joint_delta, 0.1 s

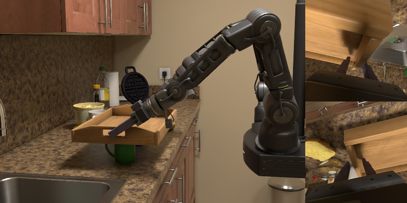R joints -77 23 -64 123 -32 15 42, 570 -113 134, 64 0 -77, 0 100 0, 44. L joints 3 8 -15 123 -31 -11 6, 619 337 137, 83 0 -55, 0 100 0, 44. Torso joints 575. Camera 223 1633 455, 20 -97 -16, -98 -20 -1

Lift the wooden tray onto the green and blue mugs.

R471463487492494550491500 L511466524501464544536500
